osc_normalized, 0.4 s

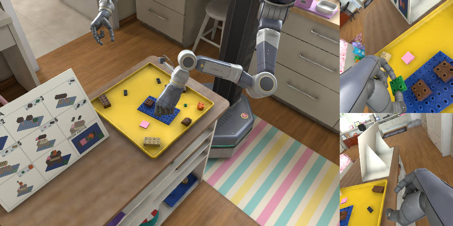R 520 -332 165, 21 79 -57, 97 -25 0, 23, tips 15 20 125, 15 73 125, 7 44 74, -10 41 66, -22 39 59. L 569 78 52, -5 -1 -100, -100 -7 6, 16, tips 17 -25 107, 18 -67 108, 6 -45 63, -10 -43 56, -22 -41 51. Base. Camera 1109 572 916, -49 -42 -77, -68 73 3

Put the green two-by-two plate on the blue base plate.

[0.000, 0.000, 0.000, 0.000, 0.000, 0.000, 0.52, 0.000, 0.000, 0.000, 0.000, 0.000, 0.000, 0.000, 0.000, 0.000, 0.000, 0.000, 0.000, 0.000, 0.000, 0.000, 0.036, 0.093, -0.173, -0.002, 0.003, 0.123, 0.99, 0.000, 0.000, 0.000, 0.000, 0.000, 0.000, 0.000, 0.000, 0.000, 0.000, 0.000, 0.000, 0.000, 0.000, 0.000, 0.000, 0.000, 0.000]
